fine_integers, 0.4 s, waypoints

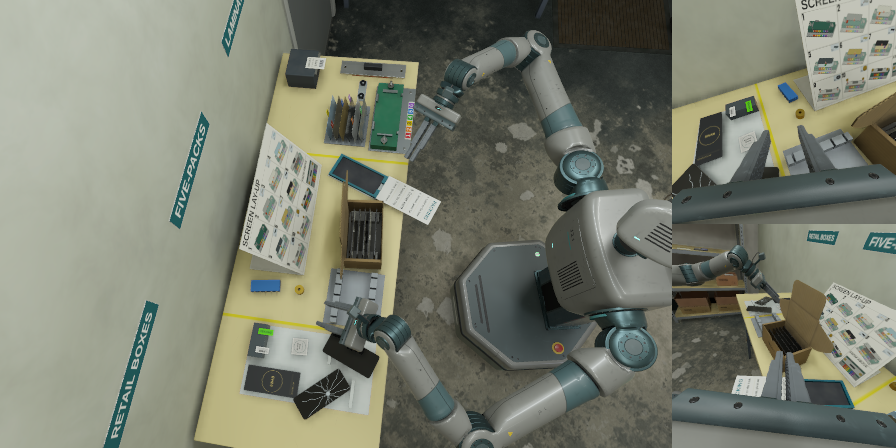R 532 -330 228, 56 66 -50, 77 -64 1, 6. L 812 100 126, 68 -31 -67, -42 -91 0, 50. Base. Camera 698 274 1360, 5 -34 -94, -100 5 -7
53190,-33047,22841,-21767,-10234,-12668,629,81161,9956,12569,26605,-5852,11837,5049,0,0,0

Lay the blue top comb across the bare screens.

53399,-33073,22709,-21767,-10230,-12634,814,81336,9899,12395,26621,-5855,11801,5049,8901,-206,-383
